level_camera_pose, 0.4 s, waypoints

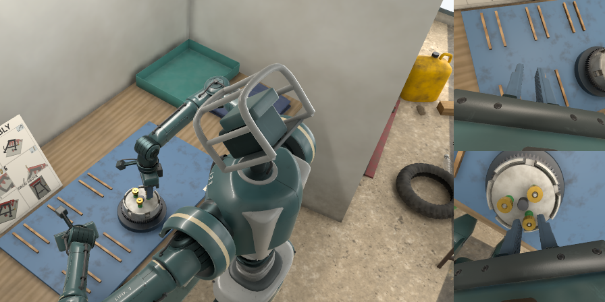R -145 1267 1016, 0 100 0, -32 0 95, 27. L -344 1236 811, -32 75 58, 87 -1 49, 21. Base. Camera 2233, 7 72 69, 100 -9 0
R464817504500600500468500595027 L414809453468575558587499549021 B500500500

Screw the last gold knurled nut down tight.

R464817504500600500464500593027
